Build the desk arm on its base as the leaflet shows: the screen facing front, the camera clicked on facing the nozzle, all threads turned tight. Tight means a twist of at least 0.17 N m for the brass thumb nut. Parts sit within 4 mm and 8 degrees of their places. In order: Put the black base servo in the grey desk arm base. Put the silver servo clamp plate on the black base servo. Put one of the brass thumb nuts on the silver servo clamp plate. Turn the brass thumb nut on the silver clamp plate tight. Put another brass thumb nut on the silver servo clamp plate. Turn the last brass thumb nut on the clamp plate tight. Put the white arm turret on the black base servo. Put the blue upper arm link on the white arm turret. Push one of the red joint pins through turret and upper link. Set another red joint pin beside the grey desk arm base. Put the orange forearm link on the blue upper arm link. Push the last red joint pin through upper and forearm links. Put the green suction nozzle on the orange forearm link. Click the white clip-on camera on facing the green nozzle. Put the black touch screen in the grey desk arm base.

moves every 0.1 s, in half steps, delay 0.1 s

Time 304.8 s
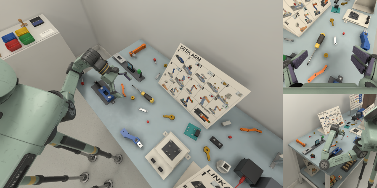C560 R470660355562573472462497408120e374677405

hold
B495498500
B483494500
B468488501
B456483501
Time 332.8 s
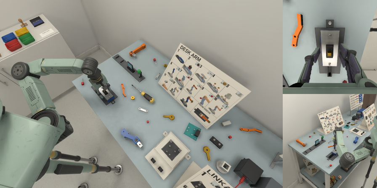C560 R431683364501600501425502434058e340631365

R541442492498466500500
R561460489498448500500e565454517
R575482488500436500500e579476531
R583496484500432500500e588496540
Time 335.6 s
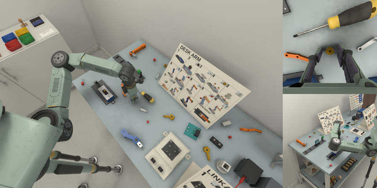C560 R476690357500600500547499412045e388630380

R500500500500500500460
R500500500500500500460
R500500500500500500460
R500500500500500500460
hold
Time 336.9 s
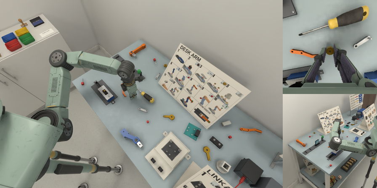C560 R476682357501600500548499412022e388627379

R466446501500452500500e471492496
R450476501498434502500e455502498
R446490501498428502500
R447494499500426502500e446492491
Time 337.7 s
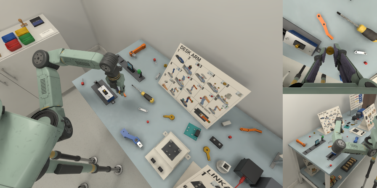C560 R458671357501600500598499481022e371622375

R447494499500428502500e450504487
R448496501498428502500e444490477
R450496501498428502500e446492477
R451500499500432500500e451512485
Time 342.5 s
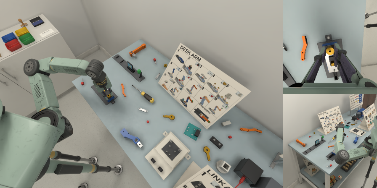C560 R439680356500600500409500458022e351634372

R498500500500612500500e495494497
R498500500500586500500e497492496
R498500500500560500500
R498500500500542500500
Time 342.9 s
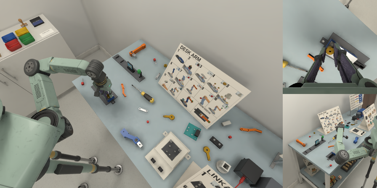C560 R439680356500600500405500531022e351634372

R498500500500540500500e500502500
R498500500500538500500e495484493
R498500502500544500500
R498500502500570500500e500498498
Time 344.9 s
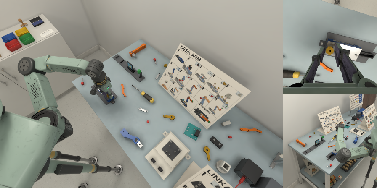C560 R439680356500600500412500548032e350628369

R500500500500384500500e498502500
R500500500500382500500e498506502
R500500500500382500500e498500500
R500498498500382500500e498500500
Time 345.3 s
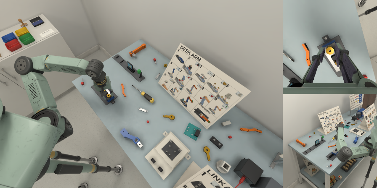C560 R438680356499600500405499468032e349624368

R500500500500382500500e500502500
R500500500500380500500e502506502
R500500500500382500500e500506502
R500500500500384500500e497494496
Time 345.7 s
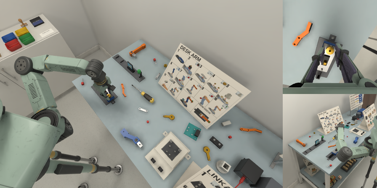C560 R439680356500600499460499408032e349624368

R500500500500382502500e500498500
R500500500500382502500e502494498
R500500500502382500500e500500500
R500500500502384500500e501508504
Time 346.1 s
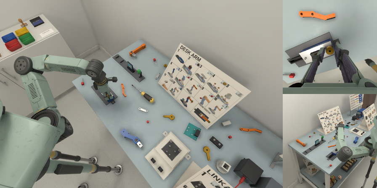C560 R438680356500600499541500409032e349624368

R500500500500380500500e500504502
R500500500500384500500e502500500
R500500500500380500500e498498498
R500500500500382500500e499494496
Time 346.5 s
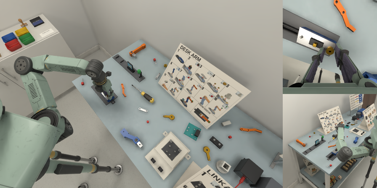C560 R438680356500600500595500469032e349624368

R500500500500382500500e500500500
R500500500500384500500e500496498
R500500500500392500500e502500500
R500500500500428502500
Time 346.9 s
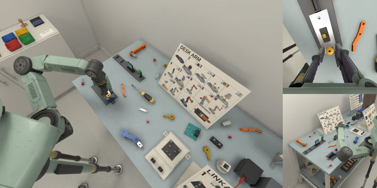C560 R438680356500600500587500549032e349624367

R500500500500470500500
R500500500
R500500500500500500469
hold
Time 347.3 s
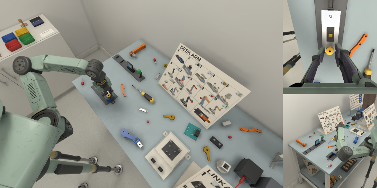C560 R438680356500600500574500567032e349623367

hold
hold
hold
hold
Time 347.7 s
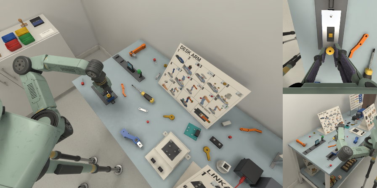C560 R438680356500600500574500567023e349623367

hold
hold
R500500502500546500500e504530516
R500500502500594498500
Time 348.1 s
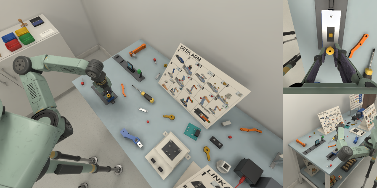C560 R438680356499600500575500566022e349623367

R500500502500618498500
R502500500500618500500e509540519
R502500500500618500500e508524511
R502500500500618500500e500502502
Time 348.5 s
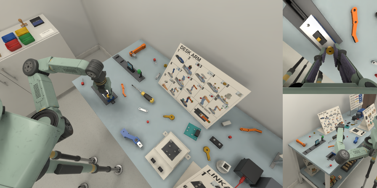C560 R438680356499600500600501492022e351633372

R500498500500620500500e503508504
R500498500498618498500e500504500
R500498500498616500500e500504502
R500498500500618500500e500498500
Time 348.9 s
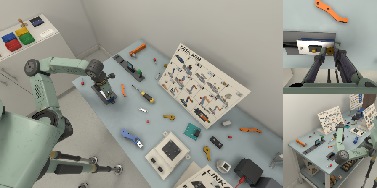C560 R438680356500600500560500420022e351635372

R500498500500618500500e500498500
R500498500500620500500e500500500
R500498500500616500500e498496498
R500498500498616500500e498500500
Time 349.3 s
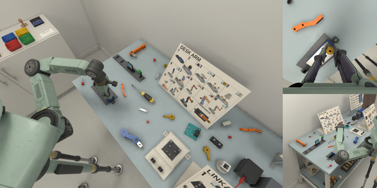C560 R439680356500600500482500402022e351634372

R500498500498620500500e500498500
R498498500500618500500e498496498
R498498500500616500500e498500500
R498498500500616500500e495494497
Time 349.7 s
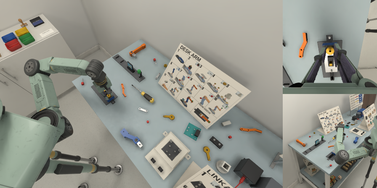C560 R439680356500600500415500448022e351634372

R498498500500618500500e500502500
R498498500500618500500e500496498
R498498500500620500500e503508504
R498498500500618500500e502504502
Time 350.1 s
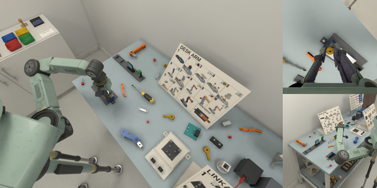C560 R439680356500600500404500528022e351634372

R498498502500618500500e500496498
R498498502500618500500e500502500
R498498502500618500500
R500498502500612500510e510542517
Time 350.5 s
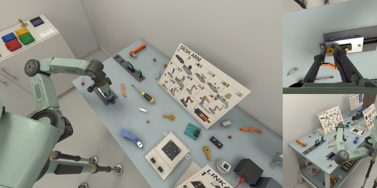C560 R439680356500600500455500589022e351635372

R500498502500574500509
hold
hold
R500500500500492500500
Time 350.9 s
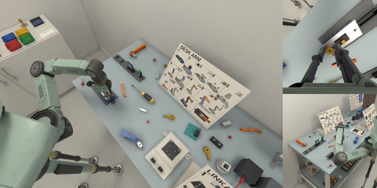C560 R439680356500600500497500600032e353640375

R500500500500454500500
R500500500500412500500
R500500500500386500500
R500500500500384500500
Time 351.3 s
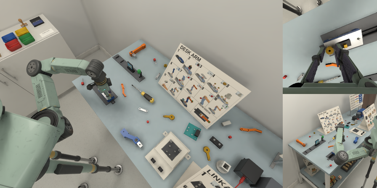C560 R439680356500600500457500590032e352637373

R500500500500382500500e484438472
R500498500500384500500e488446473
R498498500500380500500e492470483
R500500500500384500500e497496496
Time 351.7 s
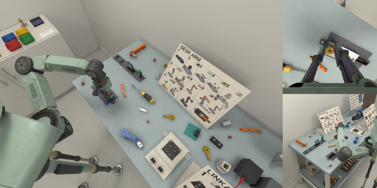C560 R439680356499600500404500528032e349625368

R500500500500384500500e498504502
R500500500500384500500e500506502
R500500500502384500500e500504502
R500500500500384500500e500498498
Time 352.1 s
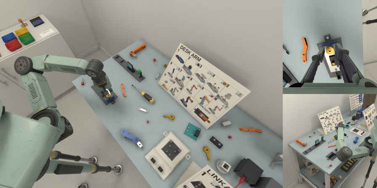C560 R438680356500600500414500448032e349624368

R500500500500384500500e500500500
R500500500500380500500e499494496
R500500500500382500500e500498498
R500500500500380500500e503508504
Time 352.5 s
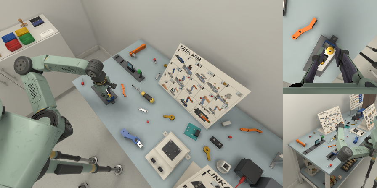C560 R439680356500600500480500402032e349624368

R500500500500382500500e500504502
R500500500500382502500e502496500
R500500500500382502500e502498500
R500500500500380500500e499494496
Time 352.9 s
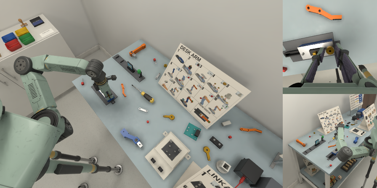C560 R438680356500600500559500419032e349624368

R500500500500382500500e498500500
R500498498500382500500e501508504
R500500500500382500500e500502500
R500500500500384502500e502498500
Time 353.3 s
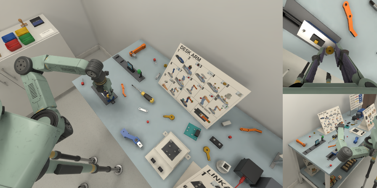C560 R439680356500600499599500489032e349624368

R500500500500380502500e502494498
R500500500500388500500e500504502
R500500500500428500500
R500500500500470500500
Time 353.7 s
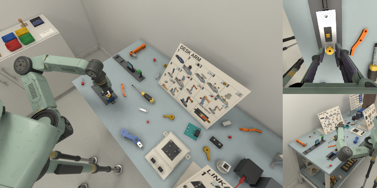C560 R438680356500600500577500563032e349624367

hold
R500500500500500500469
hold
hold
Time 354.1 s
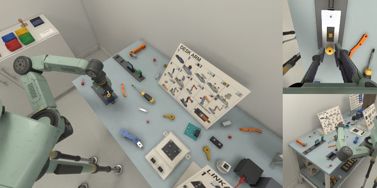C560 R438680356500600500574500568027e349623367

hold
hold
hold
hold
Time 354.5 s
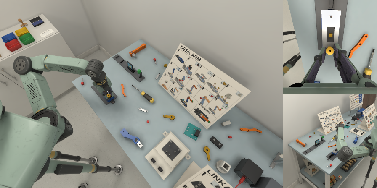C560 R438680356500600500574500568023e349623367

hold
R500500500500546500500e504532516
R500500500500594500500
R500500500500618500500
R500500500500616500500e508540517
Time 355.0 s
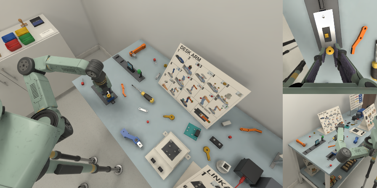C560 R439680356500600500591500541023e350629370

R500500500500616500500e505522509
R500500500500618500500e498500500
R500500500498620500500e498504502
R500500500498618500500e500500500
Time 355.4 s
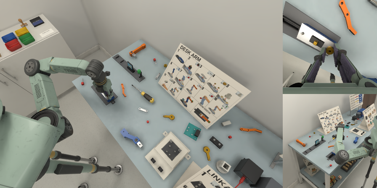C560 R439680356500600500592500461023e351634372

R500500500498618500500e496496499
R500500500500618498500e498500498
R500500500500616498500e496500499
R500500500500618500500e500504502
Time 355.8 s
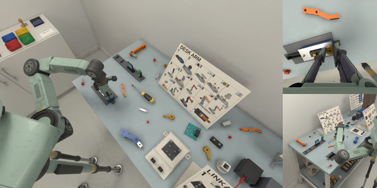C560 R439680356500600500533500406023e351634372

R500500500500618500500e500500500
R500500500500618500500e503510504
R500500500498616500500e500504502
R500500500498618500500e496496499
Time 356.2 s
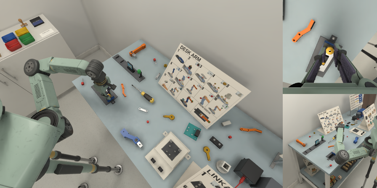C560 R439680356500600500453500412023e351634372

R500500500500618500500e500500500
R500498502500620500500e500498500
R500498502500618500500e500504502
R500498502500618500500e498496498
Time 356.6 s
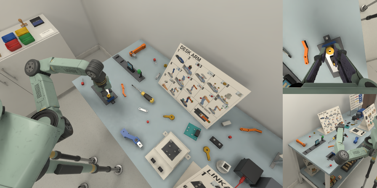C560 R439680356500600500403500476023e351635372

R500498502500618500500e498494498
R500498500500618498500e498498498
R500498500500618498500e498498498
R500498500500620498500e505512503
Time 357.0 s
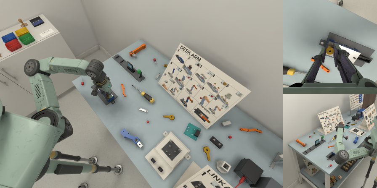C560 R438680356500600500417500555023e351634372

R500498500500616500500
R500498500500612500510
R500498500500570500509
R500498500500528500500
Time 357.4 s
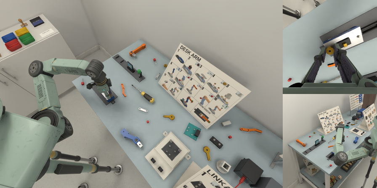C560 R438680356500600500484500599023e353640375

hold
R500502500500494500500
R500502500500454500500e486472490
R500500500500410500500
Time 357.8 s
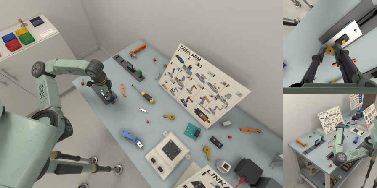C560 R438680356500600500495500600032e353642375

R500498500500386500500
R500498500500382500500
R500500500500382500500
R500500500500382500500
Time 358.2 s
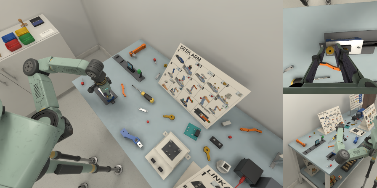C560 R438680356499600500431500573032e351631371

R500500500500382500500e492466483
R500500500500382500500e497494496
R500500500500382500500e498498498
R500500500500380500500e498504500
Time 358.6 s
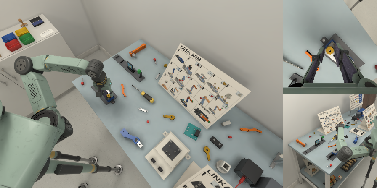C560 R439680356499600500400499499032e349624368

R500498500502384500500e498496498
R500500500502382500500e498500500
R500500500500384500500e501508504
R500502500500384500500e500502500
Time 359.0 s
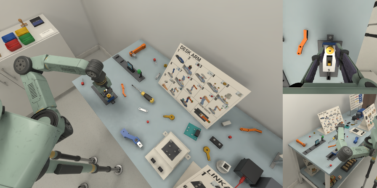C560 R439680356500600500435500424032e349623368

R500500502500384500500e500498498
R500500500500380500500e500500500
R500498500500384500500e500496498
R500500500500382500500e498498498
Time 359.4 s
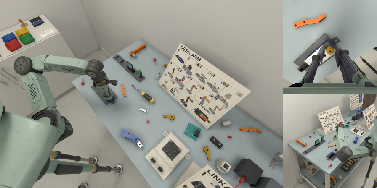C560 R439680356500600500511500401032e349624368

R500500500500384500500e503510504
R500500500500382500500e502504502
R500500500500380502500e502500502
R500500500500382502500e502492498
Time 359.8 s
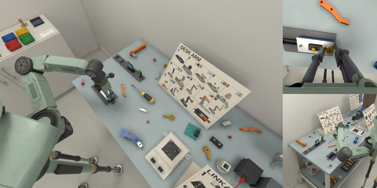C560 R439680356500600500581500442032e349625368

R500500500500380500500e500498498
R500500500500382500500e498498498
R500500500500382500500e497494496
R500500500500390500500e500504502
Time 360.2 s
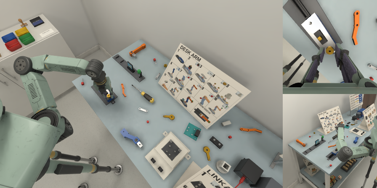C560 R439680356500600500598500521032e349624367

R500500500500430500500e501512506
R500500500500472500500
hold
R500500500500500500468
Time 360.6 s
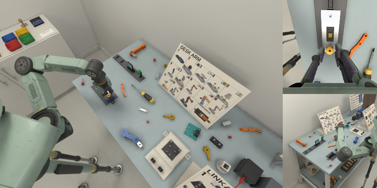C560 R439680356500600500574500568032e349625368

hold
hold
hold
hold
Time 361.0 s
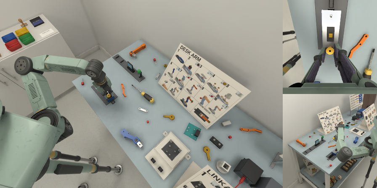C560 R438680356500600499574500568023e349625368

hold
hold
hold
R500500500500546500500
